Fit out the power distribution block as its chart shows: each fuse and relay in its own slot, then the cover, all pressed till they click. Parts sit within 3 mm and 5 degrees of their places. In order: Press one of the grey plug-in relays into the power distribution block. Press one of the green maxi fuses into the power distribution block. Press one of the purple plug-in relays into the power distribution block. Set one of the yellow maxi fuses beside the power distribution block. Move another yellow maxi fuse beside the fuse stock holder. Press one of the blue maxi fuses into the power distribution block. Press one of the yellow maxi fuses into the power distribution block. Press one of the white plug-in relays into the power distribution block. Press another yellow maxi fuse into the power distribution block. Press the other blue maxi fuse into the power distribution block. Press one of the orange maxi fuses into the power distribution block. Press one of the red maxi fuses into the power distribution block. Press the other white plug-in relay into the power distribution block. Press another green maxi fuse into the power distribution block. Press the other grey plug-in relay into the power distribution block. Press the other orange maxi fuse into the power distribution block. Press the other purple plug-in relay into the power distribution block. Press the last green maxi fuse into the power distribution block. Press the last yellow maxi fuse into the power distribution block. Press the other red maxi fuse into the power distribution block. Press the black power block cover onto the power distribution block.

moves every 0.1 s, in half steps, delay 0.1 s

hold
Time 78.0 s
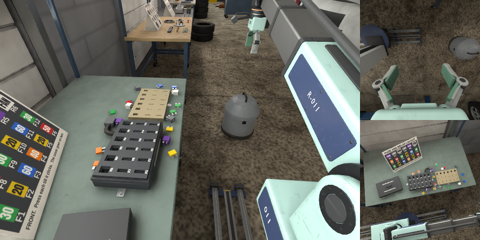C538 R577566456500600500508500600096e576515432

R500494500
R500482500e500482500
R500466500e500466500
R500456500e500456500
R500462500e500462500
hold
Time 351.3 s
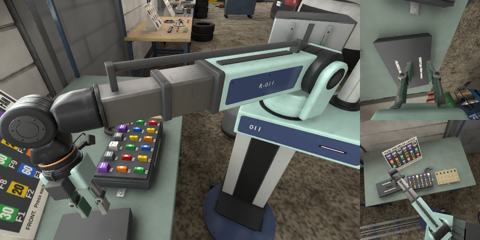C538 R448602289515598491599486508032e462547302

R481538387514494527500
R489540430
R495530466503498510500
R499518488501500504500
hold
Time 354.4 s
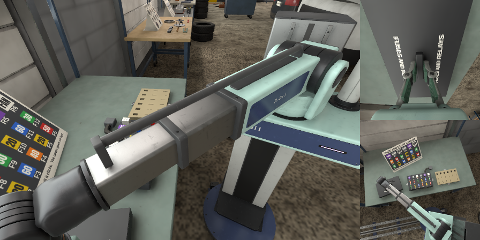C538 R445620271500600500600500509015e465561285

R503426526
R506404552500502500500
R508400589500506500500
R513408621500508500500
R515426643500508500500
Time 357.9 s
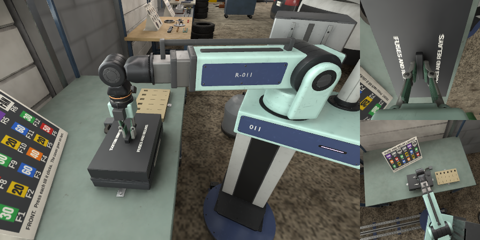C538 R454608363500600500600500492015e479551365

R500522500
R500524500
R500524500
hold
hold
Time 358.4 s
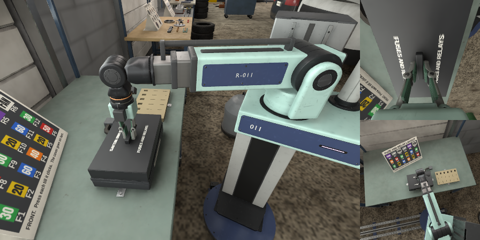C538 R454608364500600500600500493015e479551365

R500512500
R500502500500500500519
R500500500
hold
hold
hold
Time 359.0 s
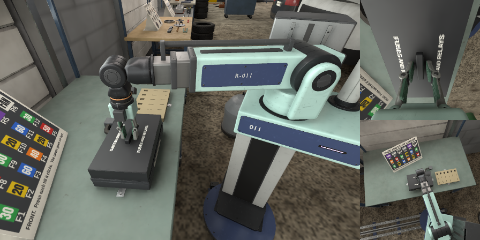C538 R454608364500600500600500493034e479551365

hold
R500498500500500500516
R500496500
R500492500500500500540
R500476500500500500540
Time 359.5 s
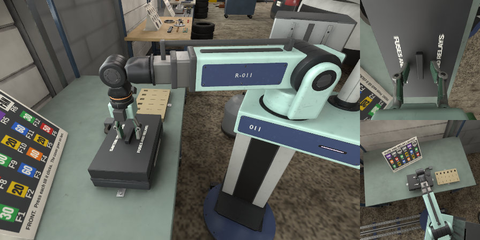C538 R454607364500600500600500493062e479550365

R500458500500500500534
R500432500
R500412500
R500400500
R500400500
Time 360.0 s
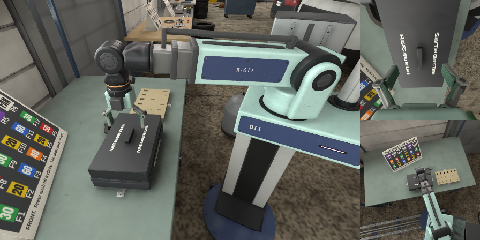C538 R454594364499600500600501493096e479539365

R500412500
R500430500
R502456499
hold
R500492500
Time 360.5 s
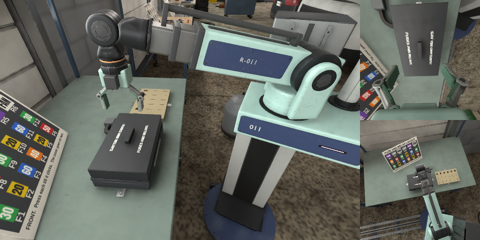C538 R454581364499600500600501492096e479529365

hold
hold
hold
hold
hold
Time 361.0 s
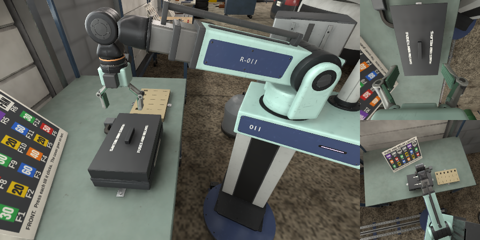C538 R454580364500600500600500492096e479528365

hold
hold
hold
hold
hold
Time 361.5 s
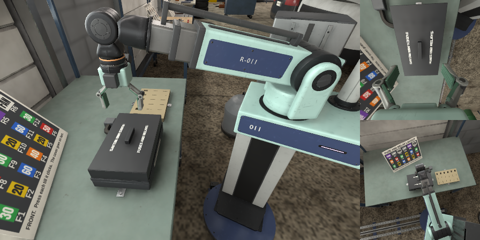C538 R454580364500600500600500492096e479528365

done
